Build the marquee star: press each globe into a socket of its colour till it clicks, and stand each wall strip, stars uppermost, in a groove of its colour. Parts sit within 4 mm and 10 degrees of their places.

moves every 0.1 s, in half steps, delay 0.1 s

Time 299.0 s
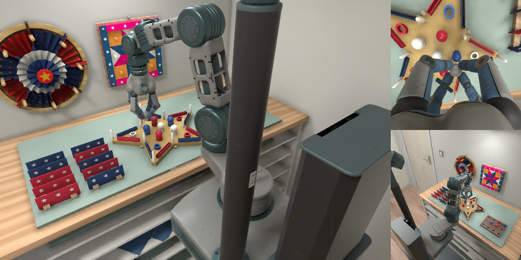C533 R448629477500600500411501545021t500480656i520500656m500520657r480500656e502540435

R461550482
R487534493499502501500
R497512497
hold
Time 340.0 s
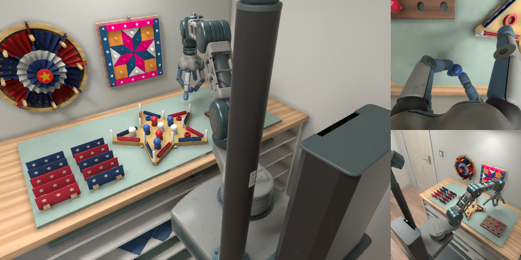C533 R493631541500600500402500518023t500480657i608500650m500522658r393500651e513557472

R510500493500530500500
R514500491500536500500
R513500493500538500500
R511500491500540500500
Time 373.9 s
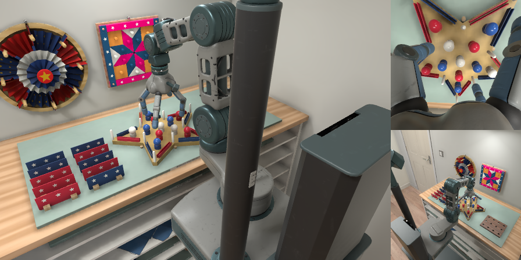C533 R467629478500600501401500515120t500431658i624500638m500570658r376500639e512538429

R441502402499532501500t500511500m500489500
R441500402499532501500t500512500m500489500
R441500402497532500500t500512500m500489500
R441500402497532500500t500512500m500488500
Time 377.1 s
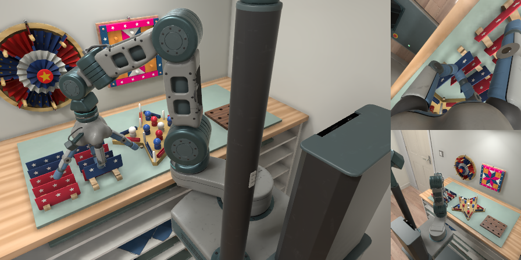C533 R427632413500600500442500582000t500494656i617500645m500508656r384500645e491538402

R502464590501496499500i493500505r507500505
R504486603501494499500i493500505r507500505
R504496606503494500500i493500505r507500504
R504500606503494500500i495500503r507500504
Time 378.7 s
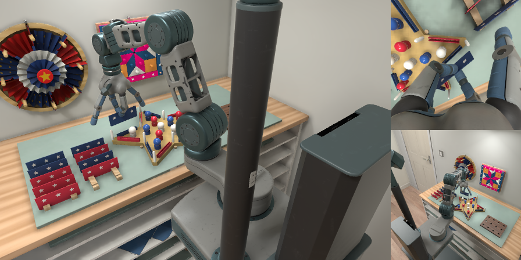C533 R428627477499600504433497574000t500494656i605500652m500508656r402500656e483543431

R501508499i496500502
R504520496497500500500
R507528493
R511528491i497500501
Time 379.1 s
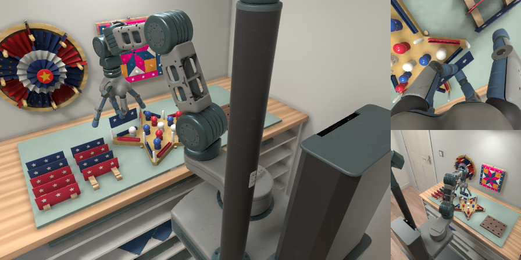C533 R428629476499600503433497574000t500494656i601500654m500508656r402500656e483543431

R508526491499500501500
R504528496
R500532500
R500534500
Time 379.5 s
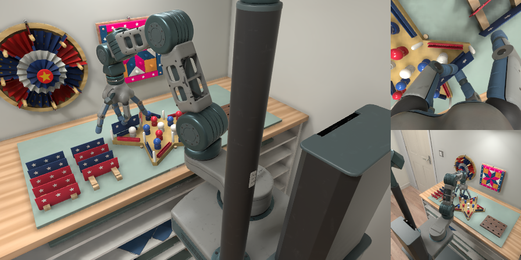C533 R430636475499600502433498574000t500494656i598500655m500508656r402500656e483543432

R500526500
R500512500
hold
hold
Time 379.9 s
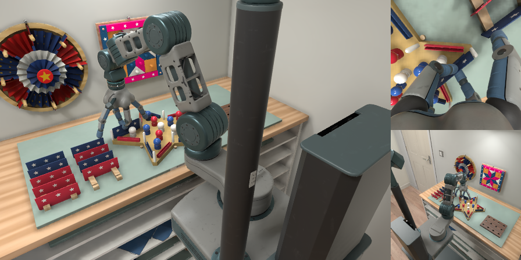C533 R430639475499600502433498574000t500494656i598500655m500508656r402500656e482544433

Rt500516490i499500500m500474482
R500500500t500505497i499500500m500491495
Rt500499500i501500500m500501500
R499496499t500497500i501500500m500503500
R500476494t500495500m500505500
R500456483t500492500i512500493m500508500r487500493
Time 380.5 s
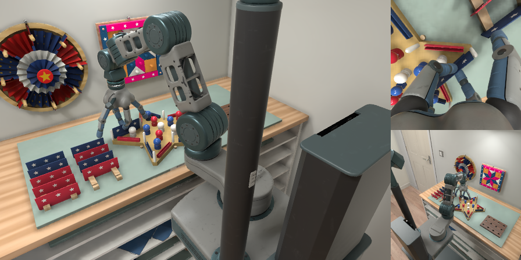C533 R430639475499600502433498574000t500491657i598500655m500510657r402500656e482544433

R496456449500504500500i517500490r482500489
R490470415499506499500t500495501i520500487r481500488
R487486396499506499500i515500489r485500489
R488496391499508499500i510500492r490500492
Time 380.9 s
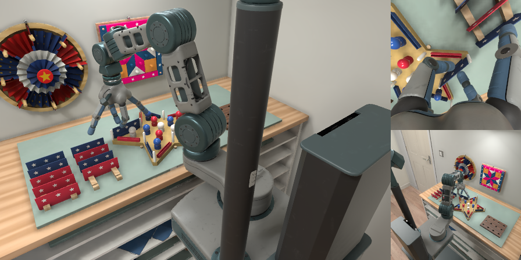C533 R429631465499600502435498576015t500484657i613500647m500517657r387500647e486541425

R488500391499508499500i506500495r494500494
R488502391499508499500r496500497
R488508391497508500500
R489516398497508500500
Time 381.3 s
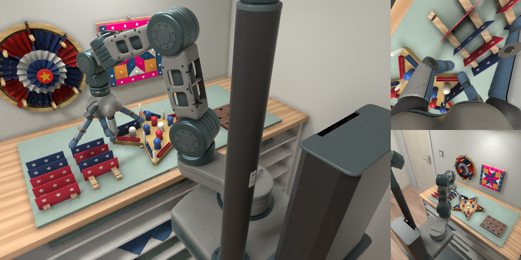C533 R426631442500600502439498579016t500483657i623500639m500518657r377500639e488539414

R493528421
R495534448499502499500
R497524475499502499500
R498510493
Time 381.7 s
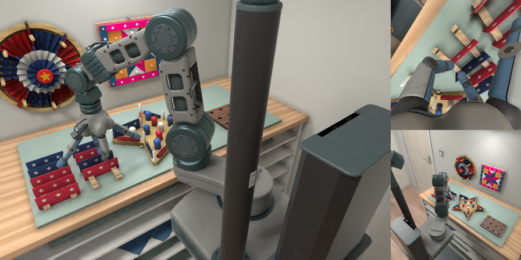C533 R425636424500600501443499582016t500483657i624500638m500518657r376500638e487538407

hold
hold
hold
R500516500t500505500m500496500
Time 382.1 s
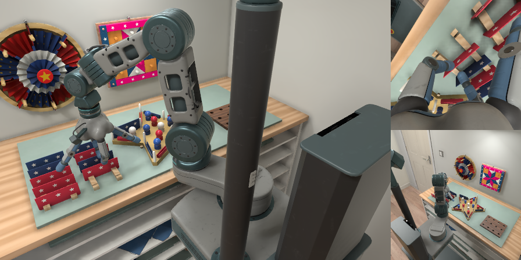C533 R425638423500600500443500582016t500483657i624500638m500518657r376500638e486538407

R501532501
R501530501t500505500m500496500
R500518500t500505500m500496500
Rt500505500m500496500
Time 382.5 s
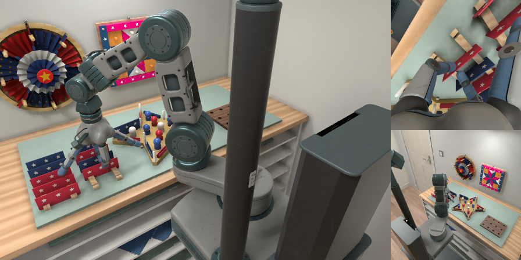C533 R425642423500600500443500582008t500487657i624500638m500514657r376500638e484539408

Rt500505500m500496500
Rt500504500m500495500
R501496501t500501500m500498500
R501474501t500508495i499500501m500487493r501500501
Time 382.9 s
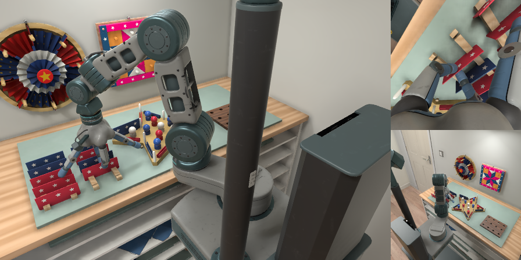C533 R424643423500600500443500582000t500492658i624500638m500511658r376500638e483539408

R503448503t500517488i496500504m500475482r504500504
R510424515t500523483i493500506m500466473r507500506
R520416534500502500500i493500506r508500506
R538438561t500522485i493500506r507500506
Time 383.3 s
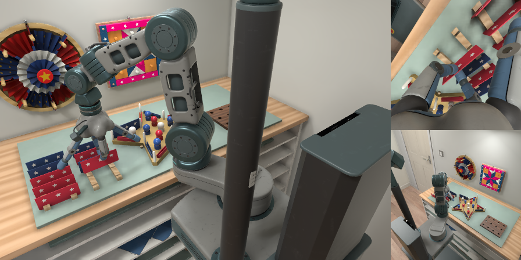C533 R425636424500600500443500582000t500494656i622500640m500509657r378500640e489538407

R551468582500504500500i493500505r507500505
R559488595i494500505r507500505
R560496596500504500500i495500504r507500505
R560500594i494500504r507500505
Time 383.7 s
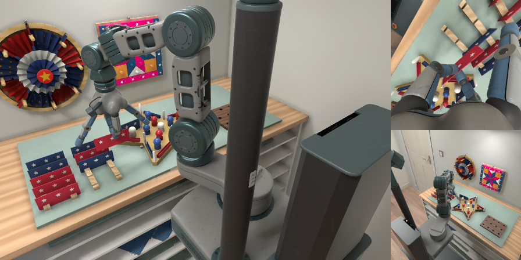C533 R435624440499600500445499583000t500494656i612500648m500509657r388500648e498538411

R559502595500504500500i498500502r506500504
R559500595r501500501
R559500595501502501500i499500500r498500499
R560500594501504501500i501500500
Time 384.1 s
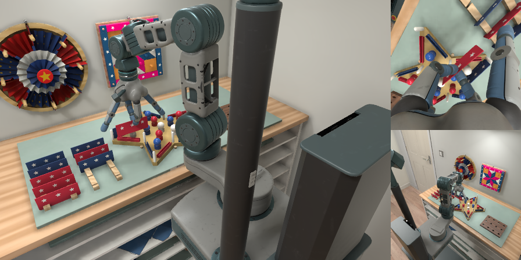C533 R446625458499600500447499585000t500494656i608500651m500509657r395500653e502538418

R560500594i499500500r498500498
R560500596503504500500i497500502
R559500595i498500501
R560500594501504501500i497500502
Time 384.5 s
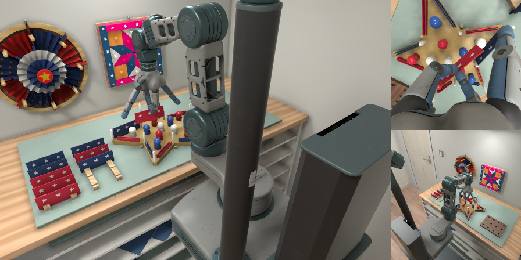C533 R458624478498600500448499586000t500494656i608500651m500509657r392500651e505538427

R560500594
R559500595501504501500
R556502592
R548508577503502500500
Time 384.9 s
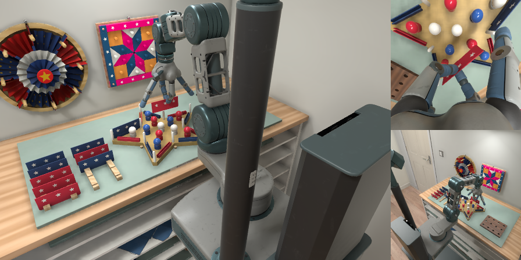C533 R473625501497600501451498587000t500494656i605500653m500509657r391500651e507540439

R537514557503502500500
R519510529
hold
hold
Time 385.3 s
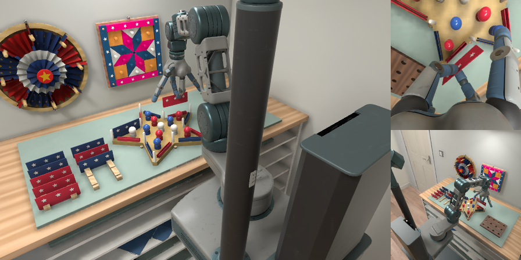C533 R480627514497600501452497588000t500494656i604500653m500509657r391500651e509543448

hold
hold
R500514497
R503526494
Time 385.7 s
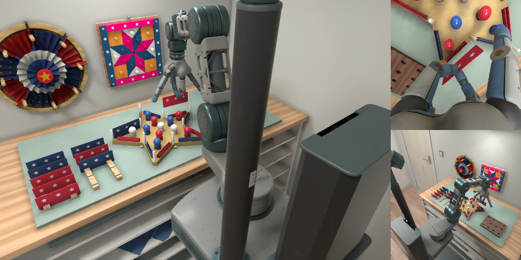C533 R480627514497600502452497588000t500494656i604500653m500509657r391500651e509543448

R507530490
R508526486t500521486i501500499m500467474
R505526491
R501530499
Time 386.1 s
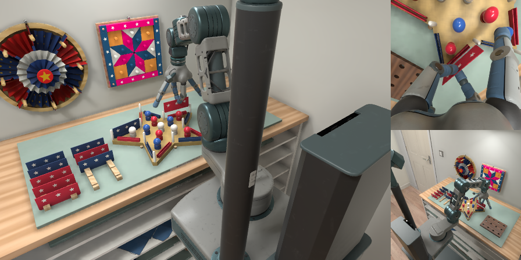C533 R481632512497600502452497588000t500494656i604500653m500509657r391500651e509542448

R499532501499500501500i498500501
R500530500i496500502
R500518500
hold
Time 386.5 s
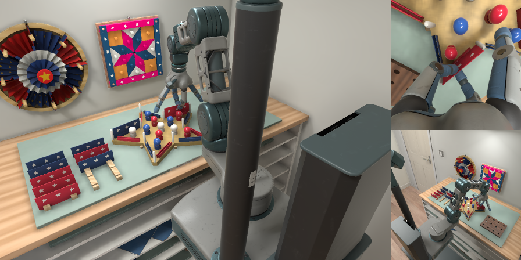C533 R481638511497600501452497588000t500494656i604500653m500508657r391500651e508543450

Ri497500501m500467473
R500502500
Ri497500501
Rt500511494i499500500m500482489
R500500500t500501500i502500499m500500501
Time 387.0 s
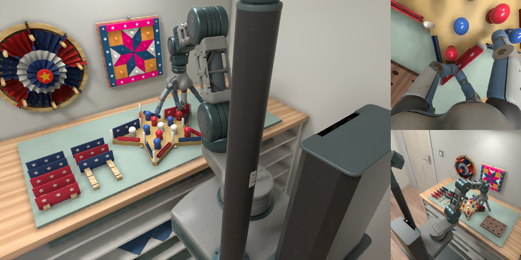C533 R482639511497600501452497588000t500494656i599500655m500508656r391500651e508543450

R500498500t500498500m500502500
Rt500496499m500504499
R497486497t500491499i507500496m500507499r496500497
R494464492t500490500i515500491m500508500r493500495
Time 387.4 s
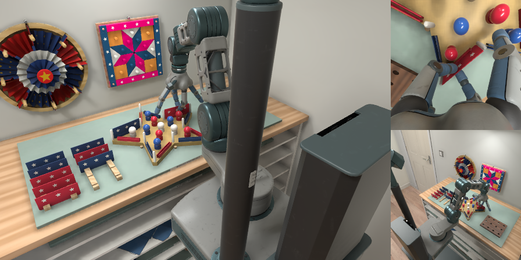C533 R482639511497600501452497588002t500491656i601500654m500512657r391500651e508543450

R478454474t500493501i517500489m500505501
R454466444500498500500i515500489r494500495
R433482422500498497500i510500492r494500495
R429492412500498497500i507500494r493500494
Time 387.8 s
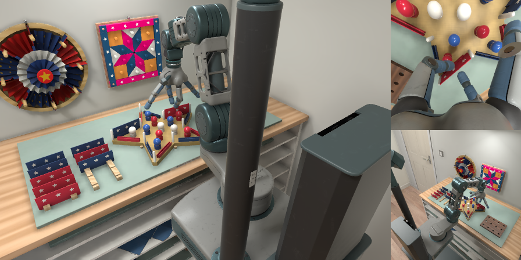C533 R475631503497600502451497587017t500482657i618500643m500518657r384500645e508541443

R429498412499496499500r493500494
R430500414
R429500415499496499500r497500497
R428500414499496499500i501500499
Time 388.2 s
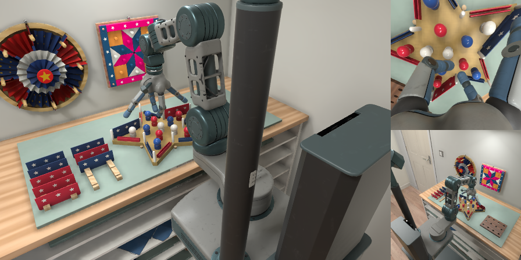C533 R460631485498600502449497586017t500482657i623500639m500518657r377500639e503539432

R429500412499496499500
R430500414
R430500414499496499500
R429500415
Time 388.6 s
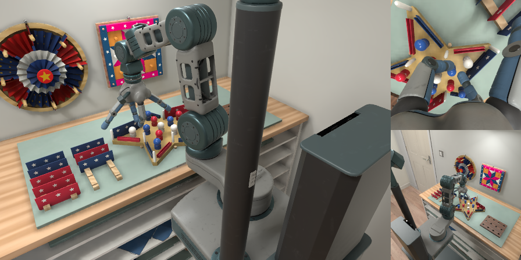C533 R445631466499600501447498585017t500482657i624500638m500518657r376500638e498538423

R428500414497496500500
R428500414497496500500
R430504414
R430510414500496500500
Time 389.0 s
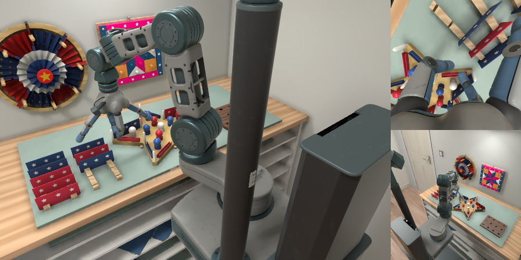C533 R430631448500600500445500584017t500482657i624500638m500518657r376500638e490539417

R441520426500496500500
R457534450
R475534471
hold
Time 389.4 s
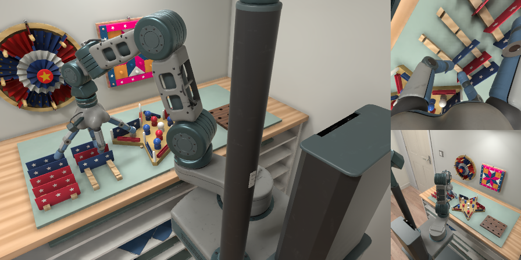C533 R418636434500600500444500583017t500482657i624500638m500518657r376500638e481540412

hold
hold
hold
R499518501500498500500t500504500m500495500
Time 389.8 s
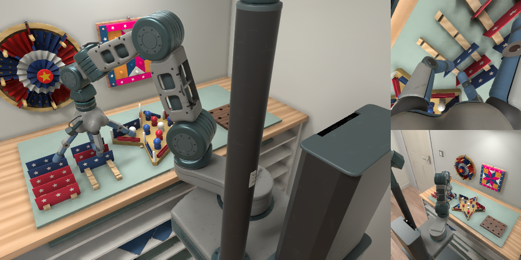C533 R418637433500600500444500583017t500482657i624500638m500518657r376500638e479540412

R499532501
R500530500t500504500m500495500
R500516500t500504500m500495500
R503506500t500504500m500495500
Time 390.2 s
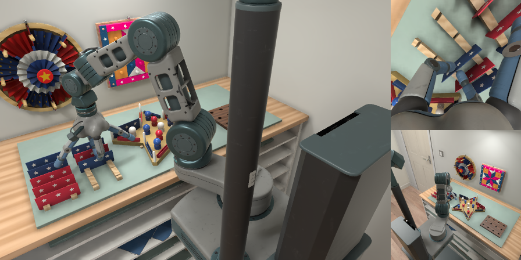C533 R418642433500600500443500582009t500486657i624500638m500514658r376500638e477541413

Rt500504500m500495500
R500500500t500504500m500495500
R500496500t500504500m500496500
R500474500t500504498i499500501m500492496r501500501
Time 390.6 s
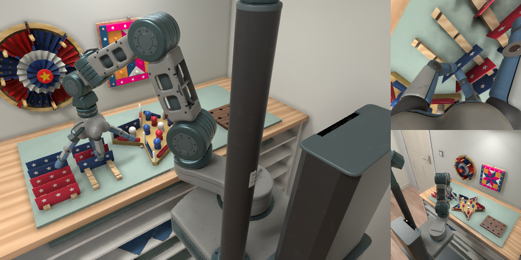C533 R418643433500600500443500582000t500490658i624500638m500509658r376500638e477541413

R503448503500502500500t500512492i497500503m500479486r504500504
R519424507500506500500t500520485i495500505m500467474r506500505
R540416513500510500500t500522484i493500505m500466472r507500506
R570438525500514500500i493500505r507500505
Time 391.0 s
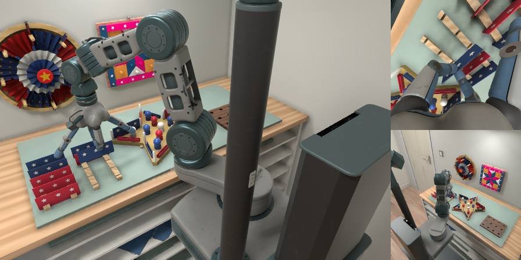C533 R420631434499600500445499584000t500492656i621500641m500506657r380500642e482540412

R594468535500518500500i493500505r507500505
R605490537500518500500i493500505r507500505
R608498537500518500500i493500505r507500505
R608500537501518499500i493500505r507500505
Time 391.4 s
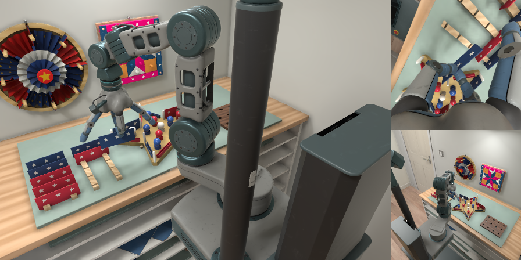C533 R440625441498600501456499590000t500492656i612500647m500506657r388500648e500538409

R607500539501520499500i493500504r507500504
R607500539500520500500i493500504r507500504
R607500539500518500500i492500504r506500503
R607500539501518499500t500521486r506500503
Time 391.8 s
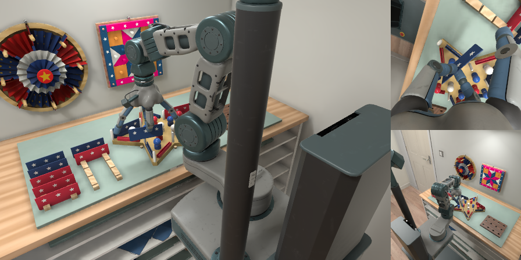C533 R462624449498600501469498595000t500492656i604500652m500506657r396500653e516539405

R607500539501518499500i494500503r505500503e549516478
R607500539500520500500e542516479
R604502536500518500500
R587508531501516499500
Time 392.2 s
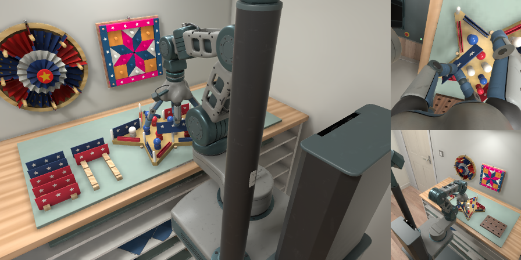C533 R485625458497600502482497598000t500492656i598500655m500506657r402500656e527543399

R564512523501512499500
R534510513
Rr499500499
R500500500
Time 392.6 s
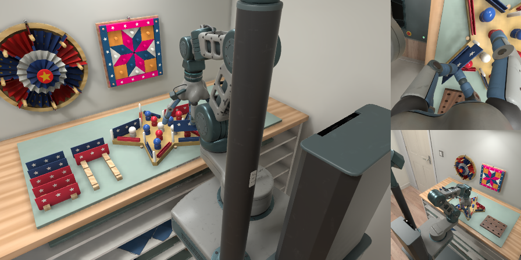C533 R497626462497600503489497599000t500492656i598500655m500506657r402500656e529545397

hold
Rr501500500
R499504501
R499510501
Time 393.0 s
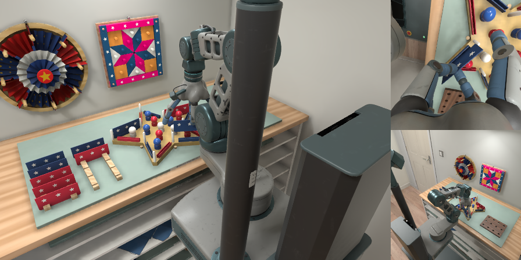C533 R497627462498600503489497599000t500492656i598500655m500506657r402500655e529545397

R499514504501502499500e519498515
R500514506e559494540
R503516506501500501500e570490554
R503520508e539488543
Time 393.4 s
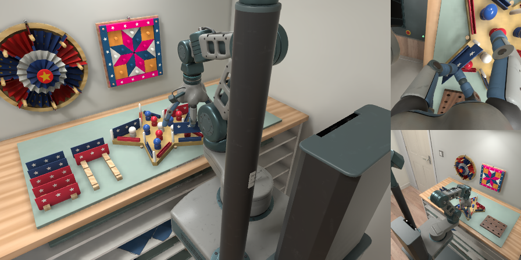C533 R496629463498600504489496599000t500492656i598500655m500506657r403500656e534544401

R499524510e516486538
R496528507e524486548
R500532503e528486549
R501532499e521488542
